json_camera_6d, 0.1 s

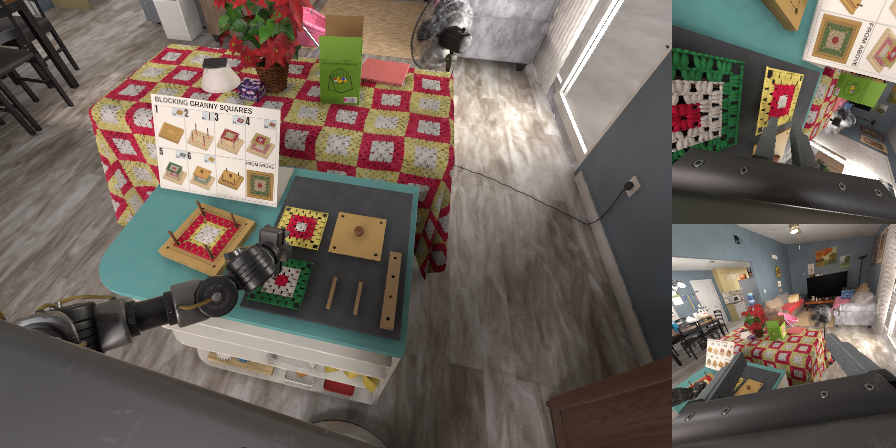R 520 -52 273, -25 -72 65, 96 -24 11, 110. L -135 39 830, 17 -24 96, 13 -96 -26, 19. Base. Camera 1584, 0 -62 -79
{"right": {"position": [0.520, -0.052, 0.273], "rotation": [-0.078, -0.656, -0.750, 0.965, -0.239, 0.109], "gripper": 0.110}, "left": {"position": [-0.135, 0.039, 0.830], "rotation": [-0.978, -0.166, 0.129, 0.128, -0.957, -0.262], "gripper": 0.019}, "base": [0.000, 0.000, 0.000]}

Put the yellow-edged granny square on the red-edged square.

{"right": {"position": [0.520, -0.053, 0.273], "rotation": [-0.079, -0.656, -0.751, 0.965, -0.240, 0.109], "gripper": 0.110}, "left": {"position": [-0.127, 0.058, 0.866], "rotation": [-0.978, -0.166, 0.129, 0.128, -0.956, -0.265], "gripper": 0.019}, "base": [0.000, 0.000, 0.000]}
